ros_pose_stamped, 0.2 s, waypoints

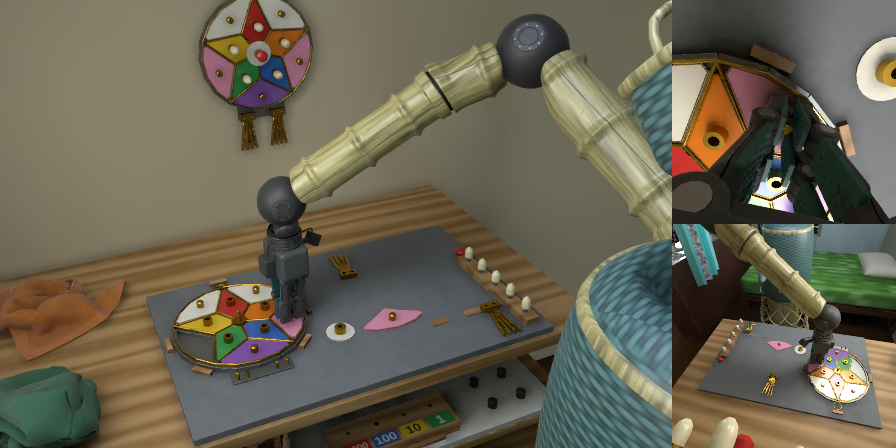R 731 123 830, -1 0 -100, -100 8 1, 8. Camera -221 667 1626, 72 -49 -49, -58 -81 -3
pose: {position: {x: 0.7314, y: 0.1233, z: 0.8298}, orientation: {x: 0.677, y: -0.736, z: -0.003, w: 0.002}}
gripper: {position: 0.0077}

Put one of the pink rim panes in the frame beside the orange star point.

pose: {position: {x: 0.7316, y: 0.1231, z: 0.8278}, orientation: {x: 0.677, y: -0.736, z: -0.003, w: 0.003}}
gripper: {position: 0.0198}
